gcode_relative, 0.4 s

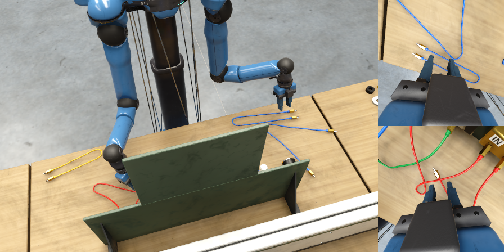R 501 -275 103, 23 23 -95, 69 -72 -1, 31. L 297 491 133, 26 4 -96, 18 -98 0, 37. Base. Camera 1206 -141 1473, -56 10 -82, 24 97 -6

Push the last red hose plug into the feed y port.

T1 G91 G1 X4.0 Y11.1 Z-31.3 A1.0 B-1.5 C13.3 S38.0
